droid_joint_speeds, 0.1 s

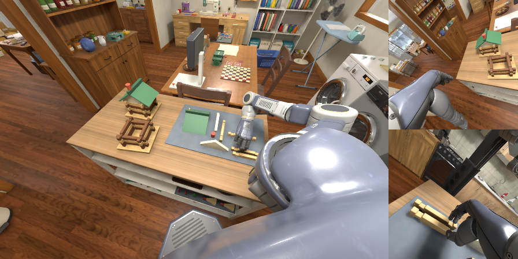R joints 76 80 -111 65 116 -107 -146, 294 -428 64, -14 14 -98, -70 69 20, 23, tips 15 28 124, 24 66 126, 6 66 126, -10 40 66, -21 39 59. L joints 61 94 -41 97 78 -107 30, 465 304 427, 0 0 -100, -100 0 0, 96, tips 15 12 123, 21 -106 124, 4 -106 125, -13 -107 122, -28 -104 102. Torso joints 631. Base. Head -28 51. Camera 100 -37 646, 55 -30 -78, -47 -88 0

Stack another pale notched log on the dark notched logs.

[0.00, -0.01, -0.01, -0.01, -0.01, 0.01, -0.01, 0.76, 0.000, 0.000, 0.000, 0.000, 0.000, 0.000, 0.000, 0.000, 0.000, 0.000, 0.000, 0.000, 0.000, 0.000, 0.000, 0.00, -0.01, 0.00, 0.01, 0.00, 0.00, 0.00, 0.00, 0.000, 0.000, 0.000, 0.000, 0.000, 0.000, 0.000, 0.000, 0.000, 0.000, 0.000, 0.000, 0.000, 0.000, 0.000, 0.002, 0.000, 0.000, 0.00, 0.00, 0.00]
